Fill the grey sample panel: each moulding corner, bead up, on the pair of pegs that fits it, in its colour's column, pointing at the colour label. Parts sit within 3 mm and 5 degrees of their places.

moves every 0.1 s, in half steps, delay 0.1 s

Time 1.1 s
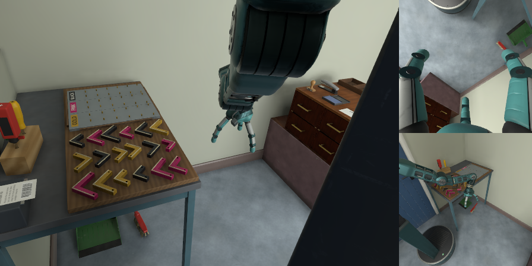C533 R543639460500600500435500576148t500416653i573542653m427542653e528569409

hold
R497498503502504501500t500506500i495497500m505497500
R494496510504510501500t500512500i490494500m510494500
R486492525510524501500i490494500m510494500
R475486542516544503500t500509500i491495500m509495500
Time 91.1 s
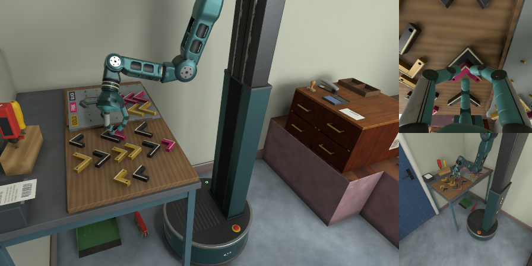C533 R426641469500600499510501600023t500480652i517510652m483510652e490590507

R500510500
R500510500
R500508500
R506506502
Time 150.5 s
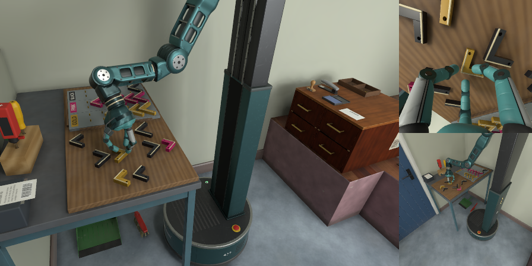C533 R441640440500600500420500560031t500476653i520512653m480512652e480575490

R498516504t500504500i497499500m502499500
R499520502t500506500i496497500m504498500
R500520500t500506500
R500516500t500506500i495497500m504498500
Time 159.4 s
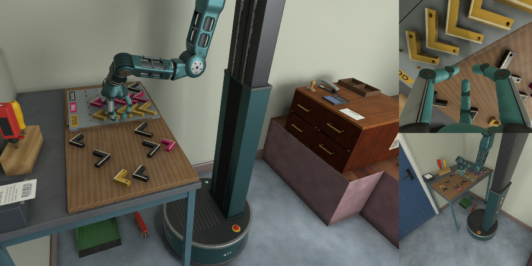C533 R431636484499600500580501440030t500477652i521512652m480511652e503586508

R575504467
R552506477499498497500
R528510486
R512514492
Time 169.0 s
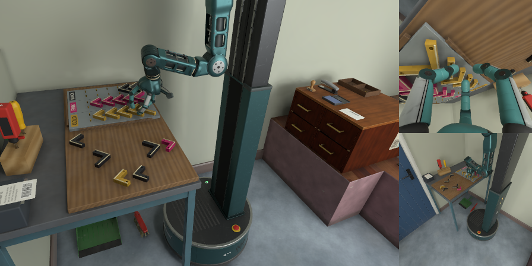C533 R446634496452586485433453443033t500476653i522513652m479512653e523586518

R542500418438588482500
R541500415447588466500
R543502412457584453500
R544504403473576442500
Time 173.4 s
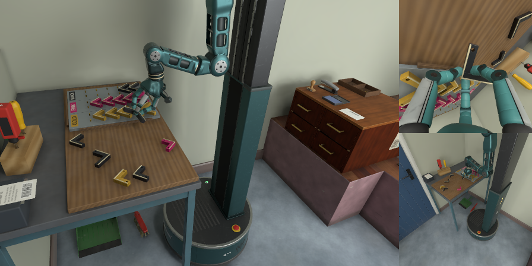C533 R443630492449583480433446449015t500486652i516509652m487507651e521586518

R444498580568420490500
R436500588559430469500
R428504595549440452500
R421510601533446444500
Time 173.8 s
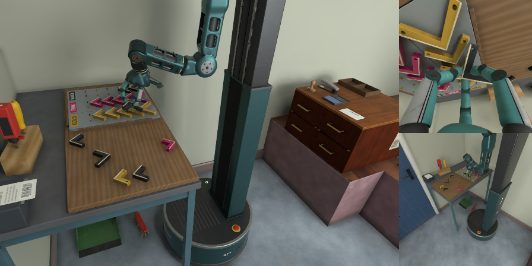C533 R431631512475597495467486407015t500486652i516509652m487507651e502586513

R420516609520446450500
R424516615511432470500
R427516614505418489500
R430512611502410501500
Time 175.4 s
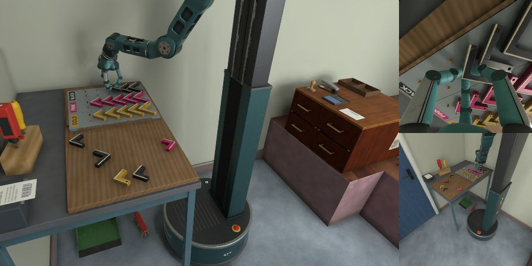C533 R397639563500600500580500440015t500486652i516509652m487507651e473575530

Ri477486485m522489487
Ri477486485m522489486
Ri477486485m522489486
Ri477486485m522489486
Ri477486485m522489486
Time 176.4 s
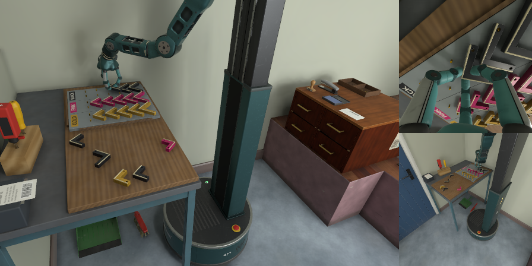C533 R397639563500600500579500439015t500486652i516509652m487507652e472574530

R501506498t501517491i477485485m522490486
R501510498t501517491i477485485m522490486
R500512500t501517491i477485485m522490486
R500510500i477485484m522490486
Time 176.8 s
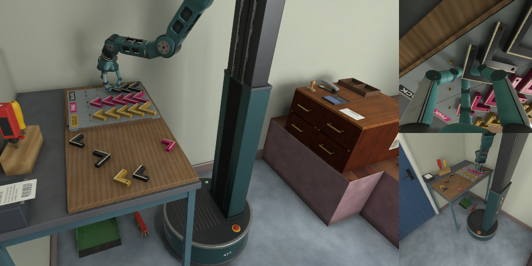C533 R397641563500600500579500439015t500486652i516509652m487507652e472574530

R500510500i477485484m522490486
R500510500i477485484m522490486
Rt501517491i477485485m522490486
Rt501517491i477486485m523490486
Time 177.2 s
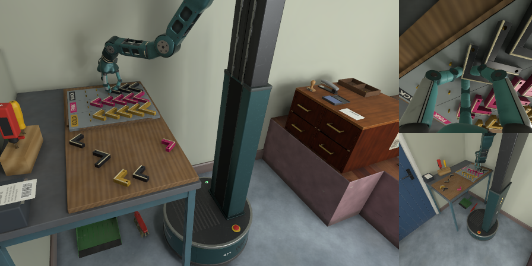C533 R397643563500600500579500439015t500486652i516509651m487507652e472574530

Rt501517491i477486485m523490486
Rt501517491i477486485m523490486
Rt501517491i477485485m523490486
Rt501517491i477485485m523490486
Rt501517491i477485485m523490486
Rt501517491i477485485m523490486
Rt501513493i482489489m517492490
Rt500505498i494496497m506497497
Rt500499500i501500500m499500500
Rt500499500
Rt500498500i501501500m499501500
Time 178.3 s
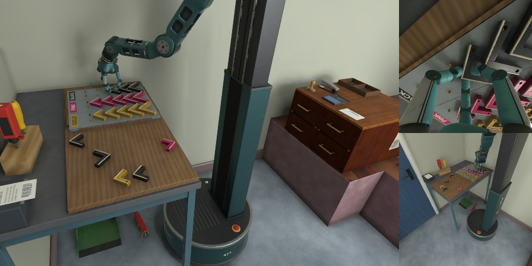C533 R397643563500600500579500439019t500484652i517510652m485508652e472574530

Rt500498500i502501500m498501500
hold
Ri503502500
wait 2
R502500501t500498500i505503501m499501500
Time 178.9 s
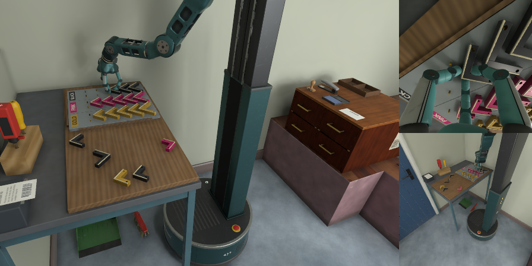C533 R396643563500600500579500439022t500482652i518510651m484509652e472574530

R502494501t500495500i507504501m497502500
R502484501i508505502m496502500
R502476501i508505502
R502472496500502500500i503502501
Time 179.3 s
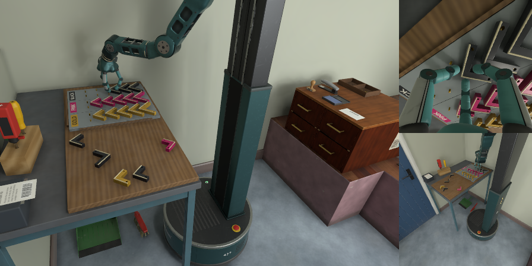C533 R397640563500600500579500439033t500477652i525514652m481511652e472574530

R504478480500514500500t500499500i497498500
R507488457500528500500i495497500
R517496427500550500500i495497500
R524498399500570500500
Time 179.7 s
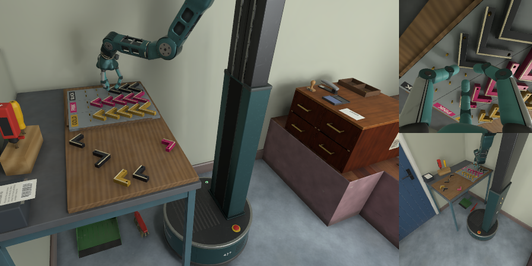C533 R399637554500600500564500423031t500476652i522513653m480512652e474576525

R527500381501582498500
R528498375501586498500
R530498376500588500500
R530496376497586501500
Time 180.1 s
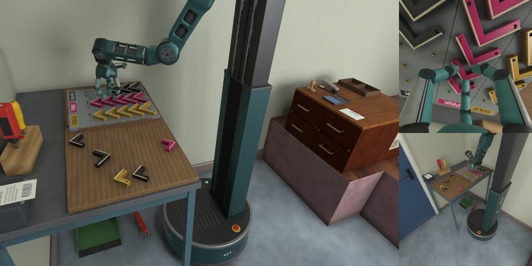C533 R405636529499600500507501400030t500476652i521512653m480512652e473576513

R530494376492578508500
R532492376487570520500
R535494378475564537500
R538496381461562549500
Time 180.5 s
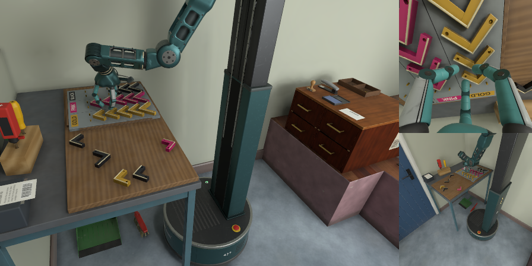C533 R411635502481598495456487411030t500476652i521512653m480512652e478578506

R535498389452570540500
R530498395446580525500
R525500397446588505500
R522502398450590485500
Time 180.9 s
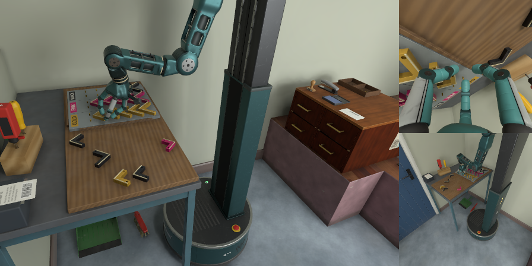C533 R417634479454587484423451459030t500476652i521512653m480512652e491583506

R521502396460590465500
R520500393470582452500
R517500405487562449500
R513502419502542451500
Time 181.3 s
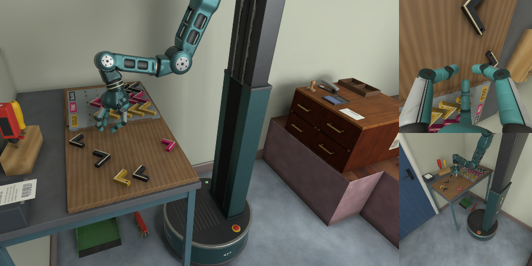C533 R422635458472596490405475519030t500476652i521512653m480512652e480578498

R511504424507532453500
R514504423508536462500
R518504418505544474500
R518506429503542488500
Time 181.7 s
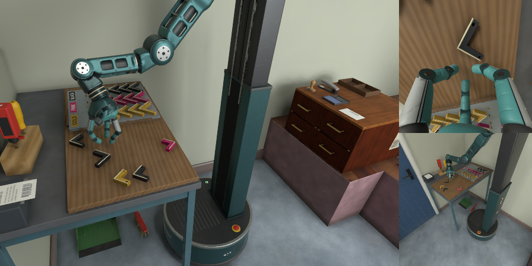C533 R426636442499600500411499545030t500476652i521512653m480512652e466565485

R513506449499532497500
R508508471497520501500
R503512488
R499514497498502499500
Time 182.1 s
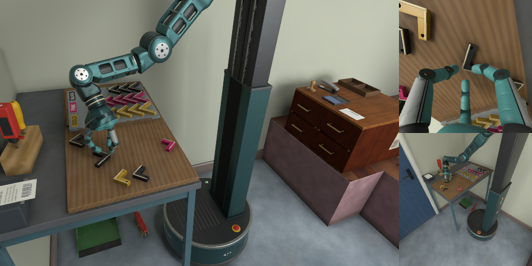C533 R428638435500600501419500559030t500476652i521512653m480512652e466563481

R496512498
hold
hold
hold
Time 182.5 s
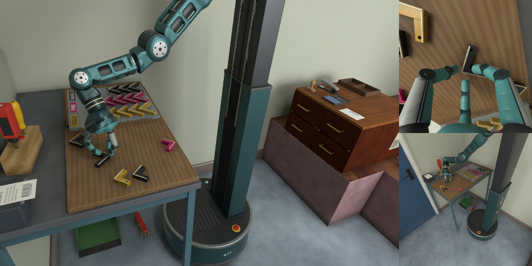C533 R428640434501600500419500559030t500476652i521512653m480512652e465562481

R501500503
hold
hold
hold
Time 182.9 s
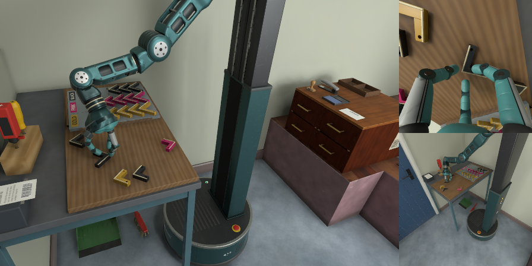C533 R428640435500600500419500559030t500476652i521512653m480512652e465562481

R498508499
R496516500500502500500t500502500i497498500m502499500
R496520500t500504500i495497500m504498500
R498520499t500504500
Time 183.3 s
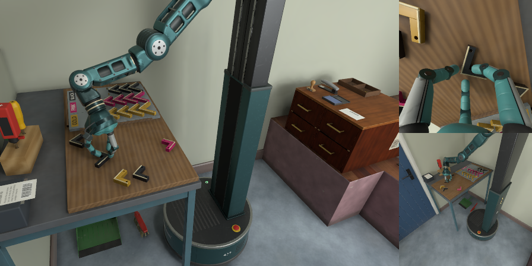C533 R427643435501600500420500560027t500478652i519511653m481511652e463560480

R500516500t500504500i495497500m504498500
R500510500t500504500i495497500m504498500
Rt500504500i499499499m504498500
R500502500t500503499i495497497m504498498
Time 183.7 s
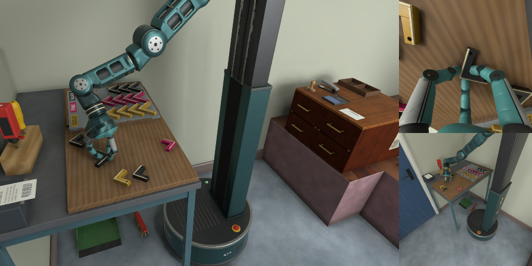C533 R427645435500600500420500560020t500482653i515509653m484509653e461558479

Rt500509495i487492492m512493493
R500500500t500513493i481489489m517490489
R498492499
R500482500m515491491
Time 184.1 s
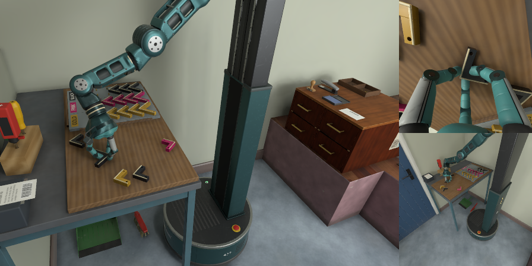C533 R427645435500600500420500560016t500483651i514508652m486508651e462558479

R500470500
R502464505500498500500
R494464519500486500500
R488472538499474502500t500512494i481489489m516491491
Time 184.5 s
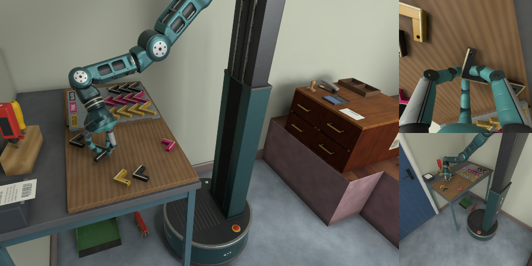C533 R427638436500600500418500557016t500483651i514508652m486508651e465563482

R479480565495462515500t500514493i479488487m519490489
R474488589492452529500t500517491i476486484m522488486
R474490600492446544500
R474490600493444556500
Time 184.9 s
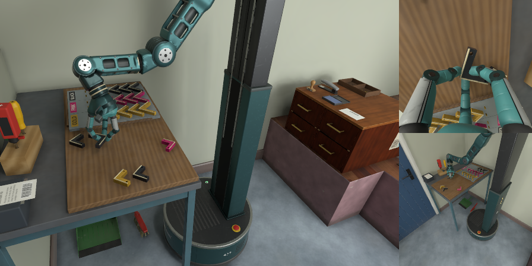C533 R421634453481598492405484527016t500484651i514508652m486508651e473573494

R475490598502436560500
R473492597517424555500
R469494596533414540500
R467496592546410524500
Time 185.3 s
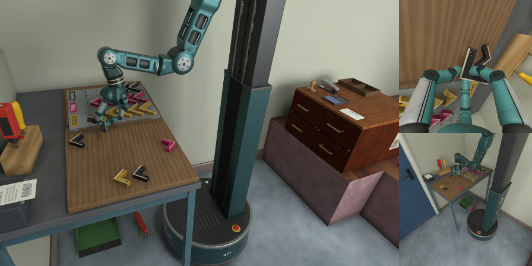C533 R415632473454587481418450474016t500484651i514508652m486508651e487582504

R464498593552410505500
R462500597555414484500
R462500599549426467500
R461504594539444456500
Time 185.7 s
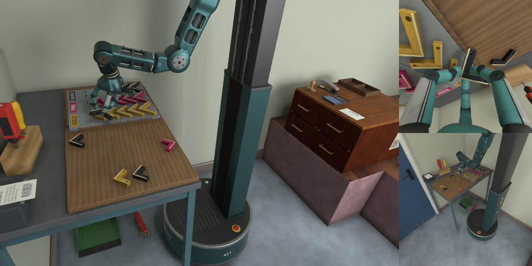C533 R408632494472595488451475417016t500484651i514508652m486508651e478578505

R461506594531452453500
R459508604523442466500
R459512615512428481500
R460512622505416493500
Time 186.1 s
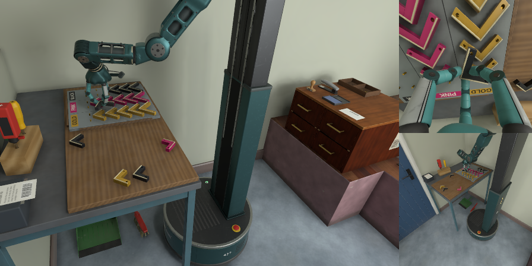C533 R400634516500600499488499401016t500484651i514508652m486508651e463570508

R462510623503412499500
R462506623501410503500
R460504618501412503500
R461502605503422503500
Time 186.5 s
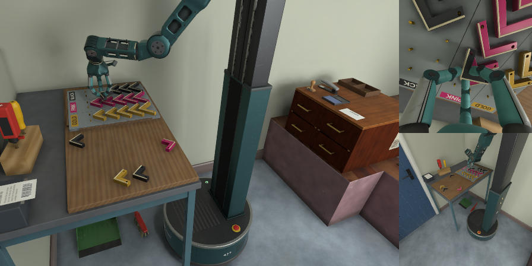C533 R392636542502600499550498413016t500484651i514508652m486508651e465571520

R466502590502434505500
R475502568500450504500
R485504546501466503500m522489486
R490506522501482503500m522489486
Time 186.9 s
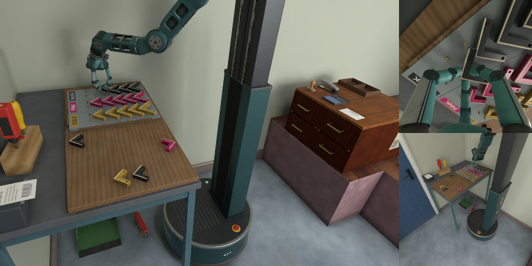C533 R387636557501600500579499438016t500484651i514508652m486508651e463569529

R495510507t500514493i479488487m519491489
R499512502t500511495i483490490m515493492
R500510500m515493492
Rm515493492
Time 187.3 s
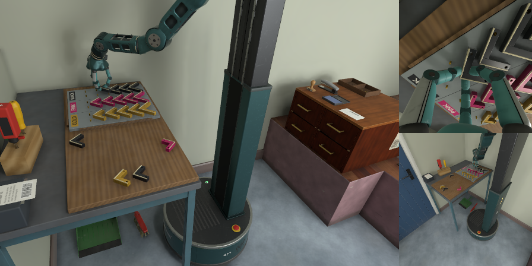C533 R386639558500600500580500440016t500483651i514508652m486508651e463568530

Rm516493492
Rm516493492
R500500500m516493491
Rm516493491
Rm516493491
Rm516493491
Rm516493491
R500500500500498500500m516493491
Rm516493491
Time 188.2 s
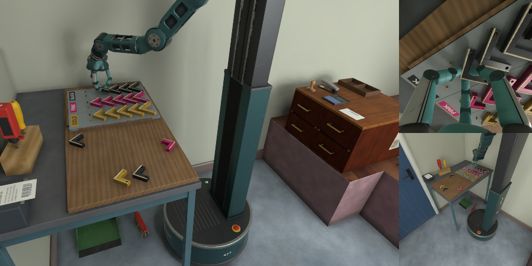C533 R386639558500600500580500440016t500483651i514508652m486508651e463568530

R500504500500498500500m516493491
R500508500500498500500m516493491
R500510500m516493491
R500510500m516493491
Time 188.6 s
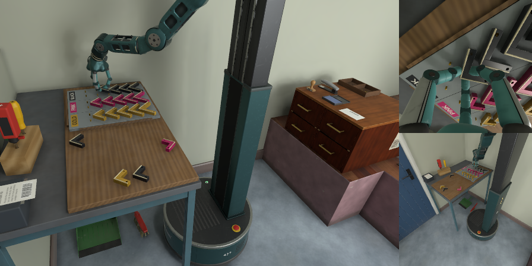C533 R386640558500600500581500442016t500483651i514508652m486508651e462568530

R500512500m516493491
R500510500m516493491
R500508500m516493491
Rm516493491
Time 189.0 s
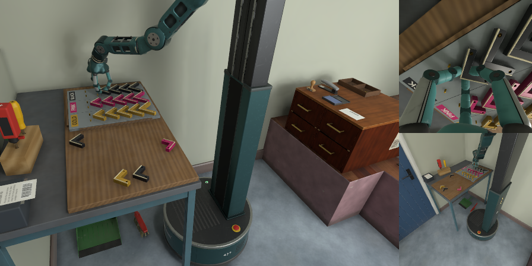C533 R386642558500600500581500442016t500483651i514508652m486508651e462567530

Rm516493491
R500502500m516493491
Rm516494491
Rm516494491
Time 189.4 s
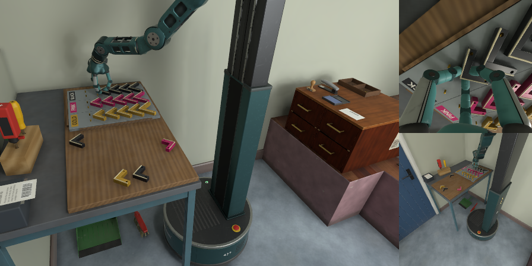C533 R386643558500600500581500442016t500483651i514508652m486508651e462567530

Rm516494491
Rm516494491
Rm516494491
Rt500509496i487492493m512495494
Rt500503499i495497498m504498498
Rt500499500i501500500m499500500
Rt500499500i501501500
Rt500498500i502501500m499501500
Rt500498500i502501500m498501500
Ri502501500
hold
Ri504502501m499501500
R500492500t500497500i508505501m497502500
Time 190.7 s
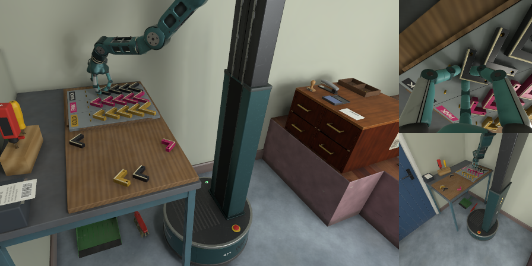C533 R386643558500600500581500442022t500480652i515509651m482510652e461567530

R503482499t500496500i510506501
R501474498i509505501m497502501
R502472496500504500500i503502500
R511480479500516500500i499499500
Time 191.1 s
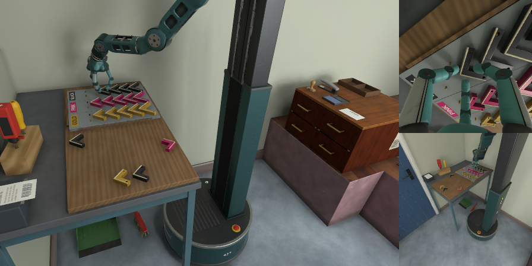C533 R387638558500600500580500441034t500476652i525514653m479512652e463568530

R526490455500532500500i497498500
R545496421500554500500
R559498399500574500500
R568500388501584498500
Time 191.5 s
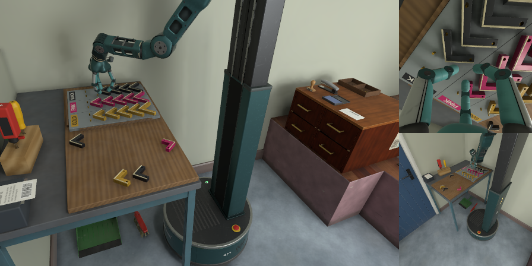C533 R395637543499600500553500415033t500476652i522513653m479512653e471575520

R573498388501586498500
R577498392499586497500
R580498395497584501500
R584496397491574516500
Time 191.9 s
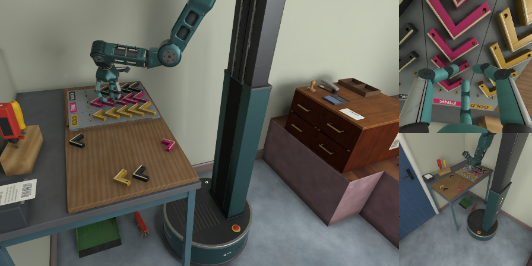C533 R412636520498600500493500400032t500476652i521512653m479512653e477578510

R589494399483562534500
R596496404471556546500
R596496409457560549500
R590496419446570535500
